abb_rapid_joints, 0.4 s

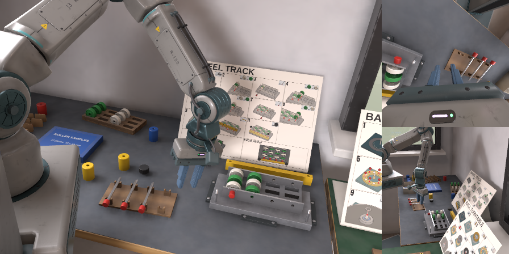R joints 36 59 -53 120 69 54 36, 159 -380 86, 6 16 -98, -15 98 15, 26. Torso joints 599. Base. Camera -526 -219 648, 85 -20 -50, -19 -98 7
MoveAbsJ [35.9,59.0,-53.1,120.3,68.9,54.2,36.1], vmax, fine, tool0;
g_MoveTo 26.0;
Set_torso [599.3];
Set_base [0.0,0.0,0.0];

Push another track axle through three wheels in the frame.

MoveAbsJ [33.4,58.5,-53.5,135.4,75.1,54.5,50.7], vmax, fine, tool0;
g_MoveTo 26.1;
